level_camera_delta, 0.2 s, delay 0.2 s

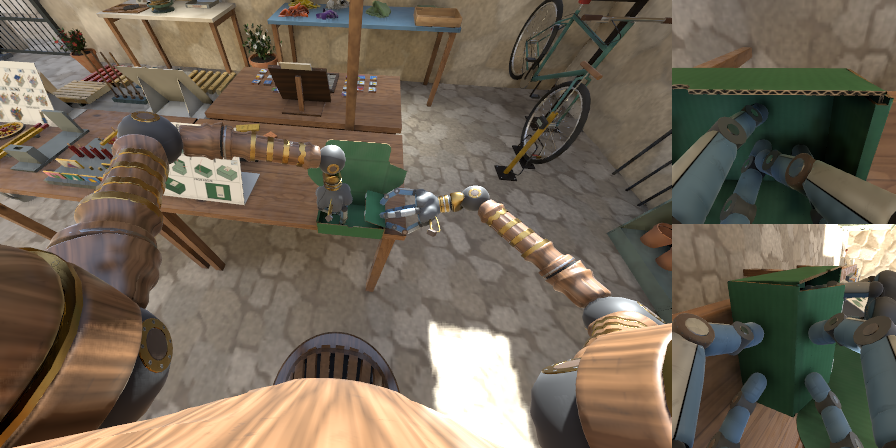R 192 673 506, -90 43 11, -22 -64 74, 66, tips 0 -41 179, 44 3 180, 3 44 180, -41 0 179. L -4 711 520, 3 100 1, -79 3 -61, 0, tips 0 -26 161, 33 -5 189, 0 -33 189, -34 -8 188. Base. Camera 1541, 0 83 56, 100 0 0

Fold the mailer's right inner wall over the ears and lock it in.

R502514500499500498484t500500500i494494498m494495499r500500500 L499512498498500499500t500498499i505498501m499501500r491507503
